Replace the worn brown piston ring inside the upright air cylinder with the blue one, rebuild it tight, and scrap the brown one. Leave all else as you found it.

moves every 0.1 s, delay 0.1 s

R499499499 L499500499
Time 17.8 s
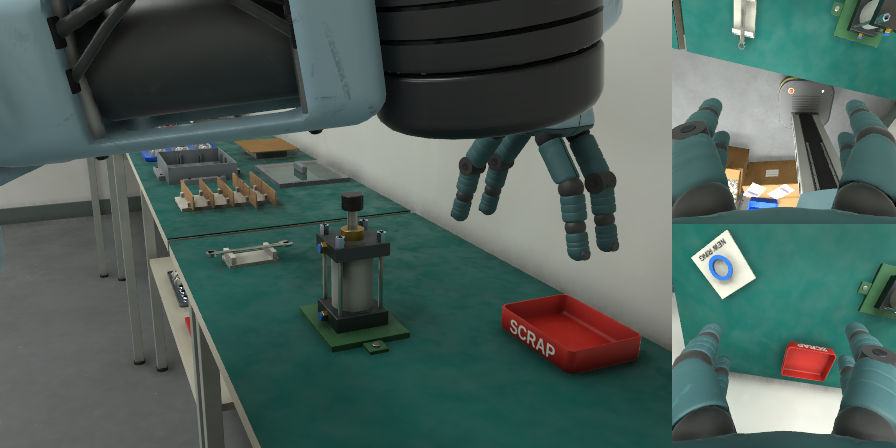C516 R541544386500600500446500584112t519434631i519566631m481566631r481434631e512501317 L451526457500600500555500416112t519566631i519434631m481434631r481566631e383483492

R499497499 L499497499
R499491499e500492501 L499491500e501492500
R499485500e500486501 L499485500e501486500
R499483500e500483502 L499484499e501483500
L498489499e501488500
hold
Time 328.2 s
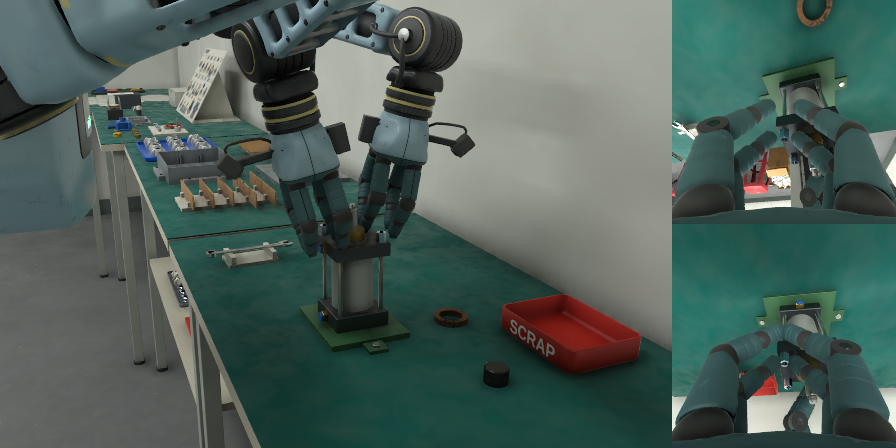C516 R495561426522597506473500596000t518493629i519506628m481511630r481490630e508483355 L512561444477597498509500400016t518516631i519484631m481484631r481516631e465494490

Rt500490502i500511503m500505501r500494501
Rm500505501r500494501
Rt500497501
Rm500501500r500498500
hold
R499500500500497500500 L498500501500497500500
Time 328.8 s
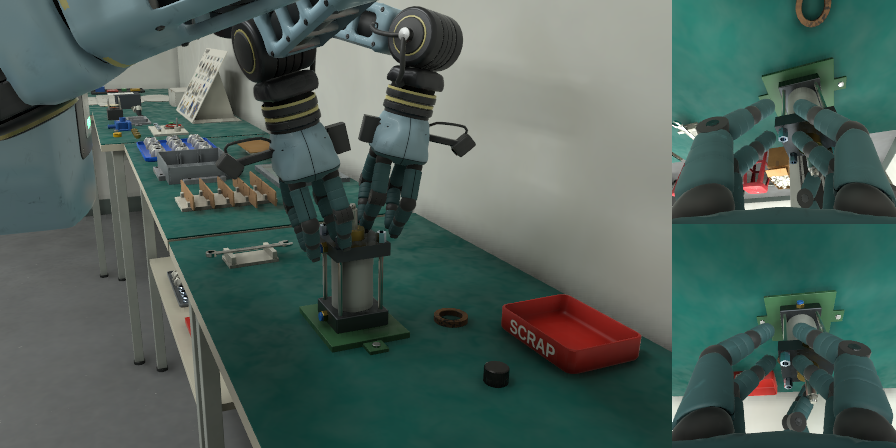C516 R496561425522597506472500596016t518484631i519516631m481517631r481484631e508483354 L513561444477597498509501400017t518516631i519484631m481484631r481516631e465494490

R501500497500480500500 L498500504499479499500
R503500494501459500500 L497500508499460499500
R505499492501444500500e499510461 L495499510500445499500e486492526
R506499491500437500500t500506500i500495500m500495500r500504500e497511460 L493499510500439500500t500495500i500504500m500504500r500495500e483488528
R508499493500435500500e496512465 L491499509500436500500e481485528
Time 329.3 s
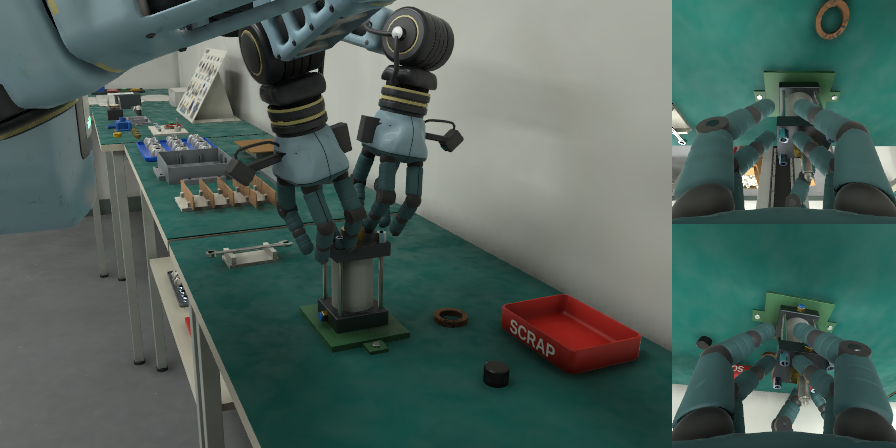C516 R496561424518597514440500580016t518484631i519516631m481516631r481483631e508485347 L512561446480598490543500410017t518516631i519484631m481484631r481516631e462493496

R509500494500437500500i500495500m500495500r500504500e497513472 L490499508500439500500t500495500i500504500m500504500r500495500e480485525
R507500497500455500500i500499500m500499500 L492499505499456500500t500499500m500502500r500499500
R504500498500475499500t500504498i500495498m500495498r500505498 L495499502499476501500t500495498i500507497m500507497r500492497
Rt500501500i500498500m500497500r500503500 Lt500490495i500515493m500516493r500483492
R500499500500498500500m500497500 L499500500500499501500t500486493i500520489m500521489r500478488
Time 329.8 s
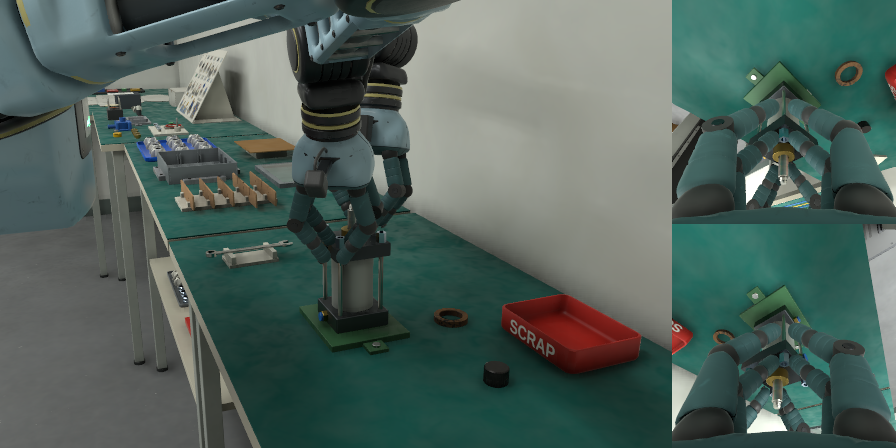C516 R499561422503597522402499518005t518490631i519511631m481512631r481488631e507489336 L510561448492598479593499462006t518511631i519489630m481488631r481512631e455487505

R499499500500501500500t500498501 Lt500490495i500515492
R498499500500504500500t500499500m500496499 L499499500500505500500t500497499i500505498m500511495r500488495
R496500501500517499500r500503500 L501499499500517499500t500504501i500495502m500501499r500498499
R493500502500531500500 L504499497500531499500t500505501i500495502r500498499
R492500503500541500500m500495499 L505499496500541500500
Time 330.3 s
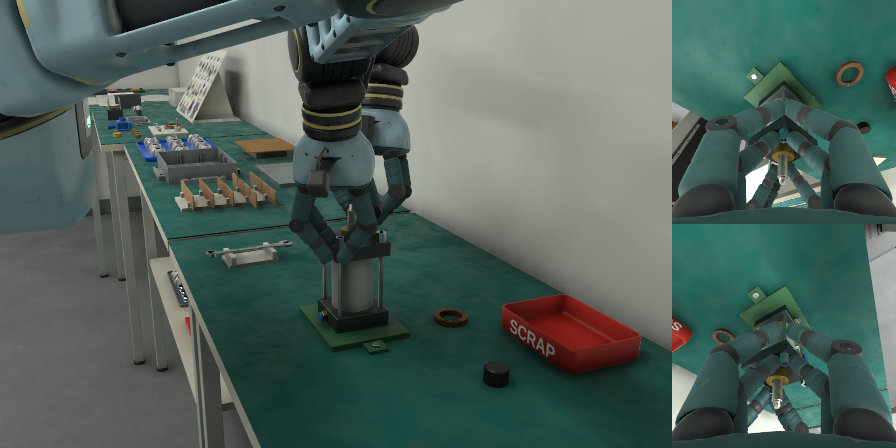C516 R499561422504597522402500521004t518490631i519510631m481512632r481489631e507489336 L510561448491597480591500458000t518507629i519494628m481489630r481511631e456488505

R492500504500542500500r500503499e502490521 L505499495500542500500t500496499i500506497m500511496r500488495
R494500503500531500500m500495498r500504499 L503500496500530500500t500487494i500519490m500523489r500477488
R497499502500516500500t500494500i500506500m500500498r500498499 Lt500483491i500524485m500527484r500472483
R498500501500505500500m500501498r500497499 Lt500492495i500513492m500520489r500480488
R499500500500500500500m500502498r500497498 L499499500500500500500t500503501i500498500m500506498r500494497
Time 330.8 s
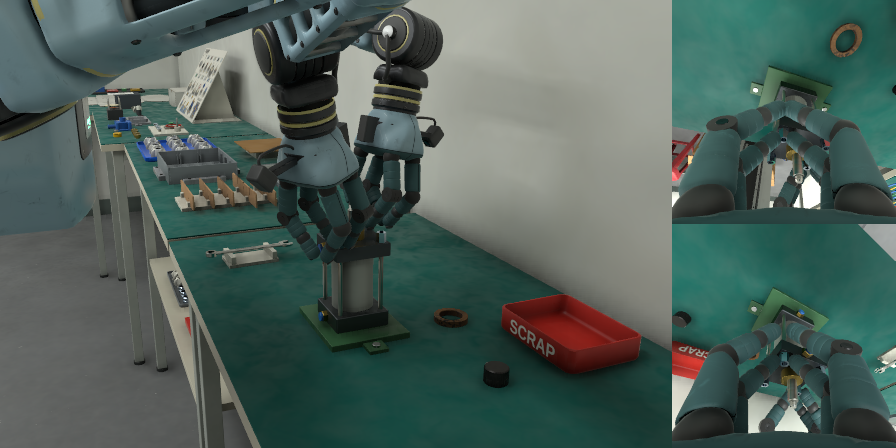C516 R497561423514597518423500564006t518489631i519511631m481513632r481488632e507485343 L512561447482597486561500421000t518506628i519495627m481490630r481510630e461492499

Ri500503500r500497499 Lt500511503i500488504m500495501r500505501
Rm500502500 Lt500511503i500487504m500494501r500506501
Lm500494501r500506501
Rm500502501 Lt500503501
R499499500 Lm500499500r500502500
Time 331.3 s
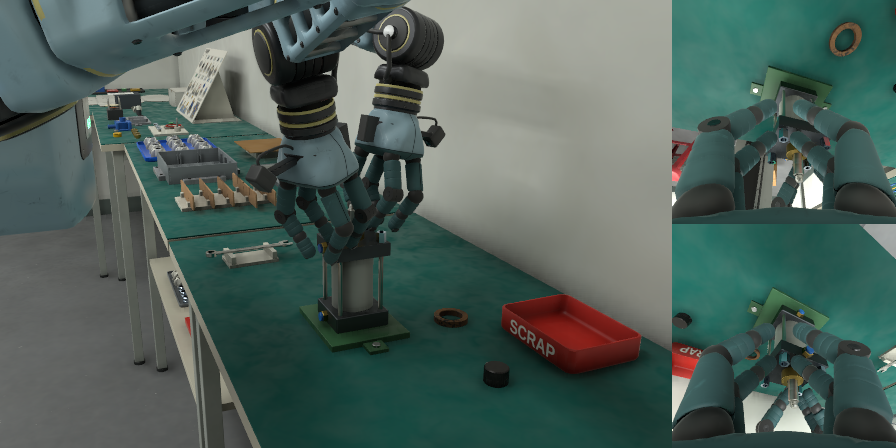C516 R497561423514597518423500564016t518484631i519516631m481515630r481484631e507485343 L512561447482597486561500421016t518517631i519485630m481485631r481515631e461492499

Li500499500
R501499499500491500500 L497500501500489500500t500499500i500501500
R503499497500477499500 L494500504500469500500i500501500r500499500
R505499496500464499500t500505500i500495500m500495500r500504500 L491500506501451500500e484486520
R506499497500457499500 L489499506500441500500e480480521
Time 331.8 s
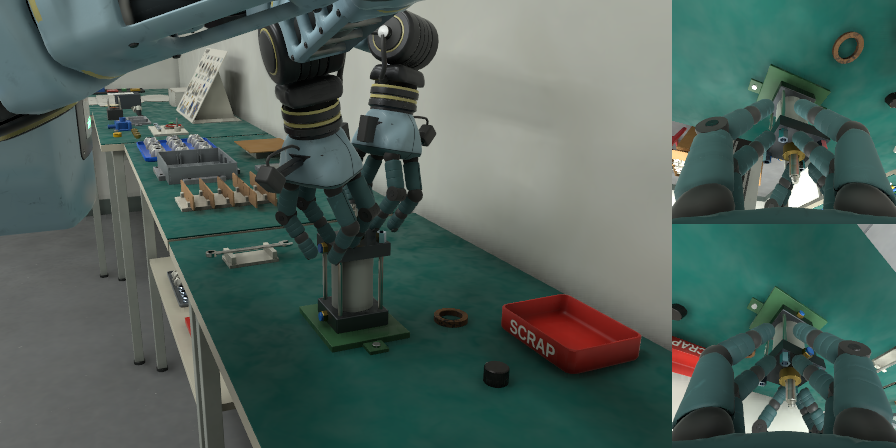C516 R498561423512597519415500552016t518484631i519516631m481516631r481484631e507486341 L511561447485597483575500434017t518517631i519483631m481483631r481517631e460491500

R505499498500462500500t500505500i500495500m500495500r500504500 L488499504500437500500t500495500i500504500m500504500r500496500e479478519
R503500499500476500500t500501500i500499500m500499500r500502500 L487499502500436500500r500495500e480477514
Rt500504498i500494497m500493497r500505498 L489499500500448500500t500495500i500504500m500504500
Rt500508496i500487494m500486494r500512495 L493499500499468500500t500499500r500498500
R499499500500500499500t500510495i500484492m500483491r500516492 L499499500499498501500t500494498i500508497m500508497r500491497
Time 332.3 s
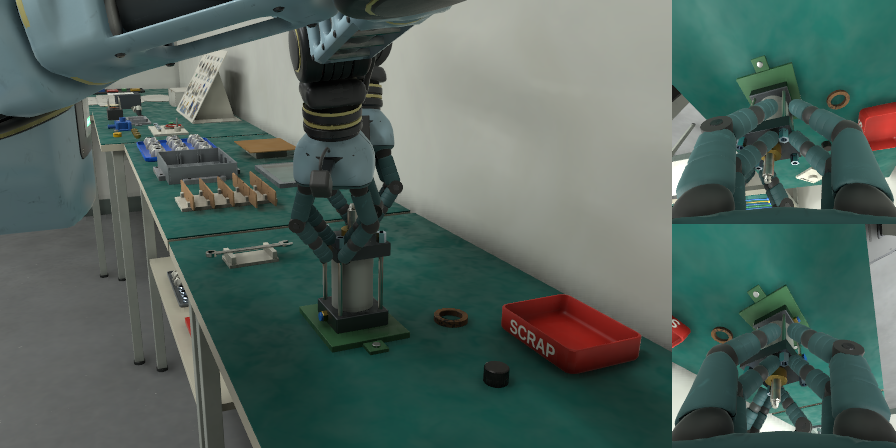C516 R499561422503597523401500515002t518491630i519509630m481511631r481488630e507489336 L507561448503598479599499512008t518512631i519487631m481487631r481513631e451482508

R499499500500502499500t500508496i500486493m500482491r500517492 L504499500500529501500t500488494i500517492m500517492r500482491
R498499500500510500500t500501499i500497498m500491496r500508496 L508500499500551501500t500485492i500523488m500523487r500476487
R495499501500524500500t500497501i500503501m500498499r500501499 L510500497500563500500t500490494i500516491m500521489r500479488
R493499502500536500500i500504501e501489515 L510499495500566500500t500497499i500507497m500512495r500487494
R492499503500543500500 L509499493499567499500t500504502i500496501m500502499r500497499
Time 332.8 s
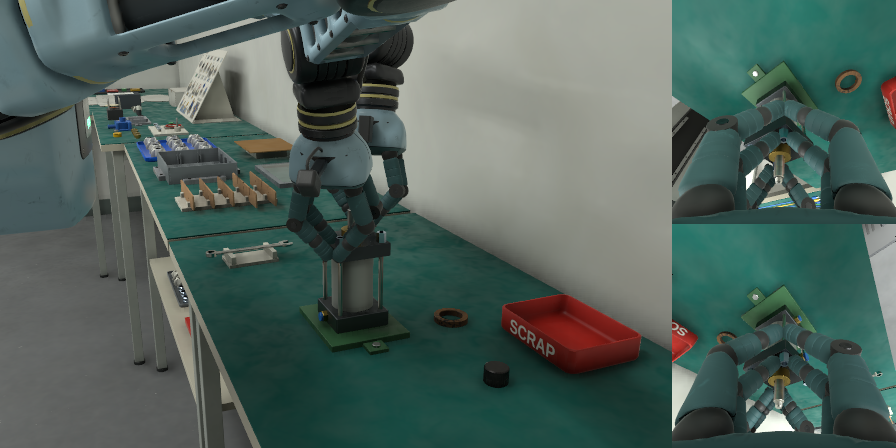C516 R499561422507597522405500530000t518492629i519507629m481512631r481488630e507488337 L510561448491598480593501463000t518506628i519495628m481490630r481510630e455487506

R493499503500538500500t500506498i500492497m500487495r500511496 L508499491499567499500t500505501i500495501m500501499r500498499
Rt500513494i500481490m500477488r500522489 L506500490499568500500t500503501m500502499e520510466
Rt500510495i500484492m500479490r500519491 L503500491500556500500t500499499i500501499m500507497r500493497e515505471
R499500500500501500500t500501499i500496498m500489495r500509496 L501499494500534500500t500491496i500513494m500517492r500483492e509503482
R500500500t500492502i500508502m500501500r500498501 Lt500492497i500512495m500515493r500485493
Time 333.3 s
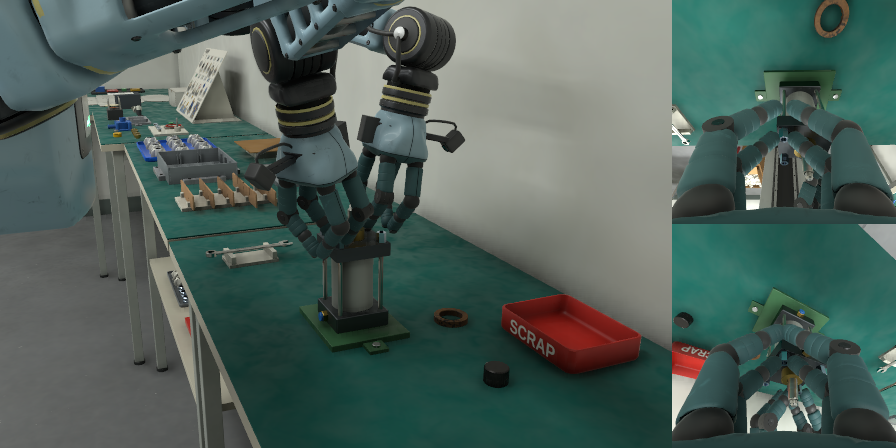C516 R497561423515597517423500564000t518494628i519505628m481511630r481490630e507485343 L512561445478597494528500404001t518509629i519492628m481488630r481511630e463493494

Rt500489503i500513503m500505501r500494502 L499499500500503499500t500501500i500502500m500507497r500493497
Rt500491502m500505501r500493502 L499499500500499499500t500508502i500491503m500498500r500503500
Ri500507502m500504500 Lt500510503i500488504m500495501r500506501
Rm500502500r500498500 Lt500508502i500490503m500495501r500506501
Lt500504501m500496501
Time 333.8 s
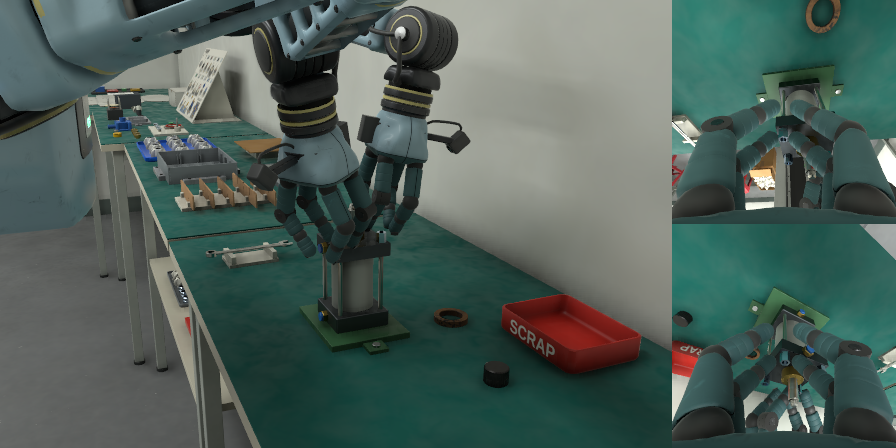C516 R497561423514597517422500563018t518483631i519517631m481516631r481483631e507485343 L512561445479598495522500402012t518515631i519487630m481486630r481514631e464493492

Rt500501500i500499500 Lt500501500m500498500r500502500
Ri500499500
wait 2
R499496499500499500500 L497500505500479500500
R499491498498497501500 L496500508500458501500
R504485493495496503500 L493500511500442501500
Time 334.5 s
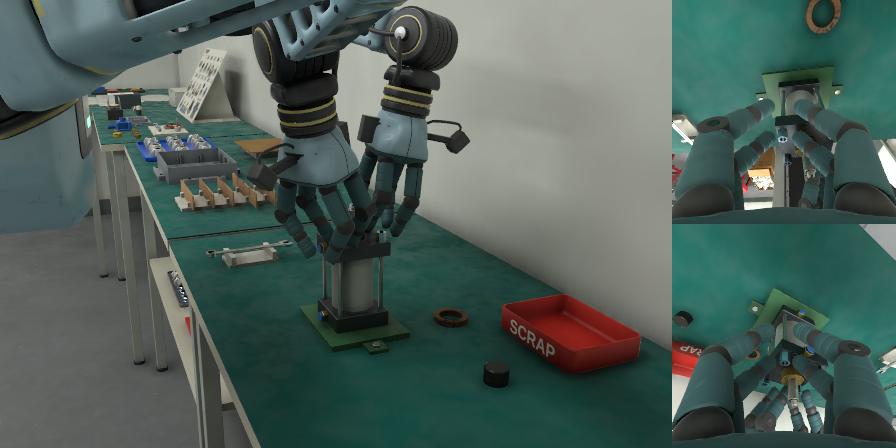C516 R497561423514597517422500563016t518484631i519516631m481517631r481484631e507485343 L512561445479598494527500404017t518517631i519484631m481483631r481517631e464493493

R510481488492495506500t500494500i500506500m500506500r500494500 L491499510499436500500t500495500i500505500m500504500r500496500
R526483482491499507500t500489500i500511500m500510500r500489500 L489499508499434500500e478484529
R541489477491503508500 L489499506500437500500t500495500i500505500r500496500
R555496476493509506500m500506500 L492499503500455501500t500497500i500503500m500504500r500496500
R564501475495513504500 L495499501500475501500t500497499i500505498m500504499r500496499
